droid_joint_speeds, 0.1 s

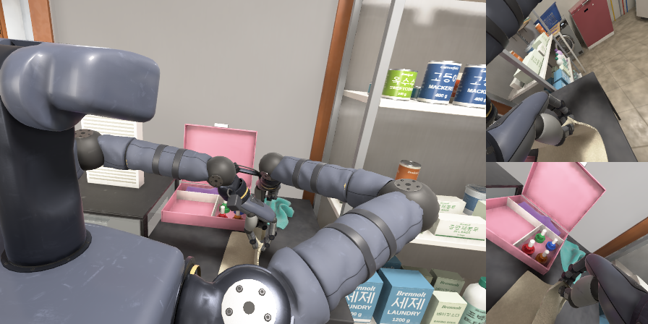R joints 120 55 -117 109 71 -59 60, 583 -250 124, 5 0 -100, 100 0 5, 1, tips 17 38 124, 24 53 126, 7 54 125, -11 43 56, -22 41 51. L joints 105 -6 -93 89 90 -50 25, 399 -251 125, 1 -3 -100, -26 97 -3, 1, tips 15 -40 123, 23 -56 125, 6 -56 125, -10 -43 56, -22 -42 51. Torso joints 552. Base. Camera -184 -211 545, 94 3 -33, 7 -99 9

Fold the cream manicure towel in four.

[-0.07, 0.16, -0.07, 0.01, -0.10, 0.12, -0.09, 1.00, 0.000, 0.000, 0.000, 0.000, 0.000, 0.000, 0.000, 0.000, 0.000, 0.000, 0.000, 0.000, 0.000, 0.000, 0.000, -0.30, -0.19, 0.14, -0.19, -0.31, -0.17, 0.01, 1.00, 0.000, 0.000, 0.000, 0.000, 0.000, 0.000, 0.000, 0.000, 0.000, 0.000, 0.000, 0.000, 0.000, 0.000, 0.000, -0.001, 0.000, 0.000, 0.00]
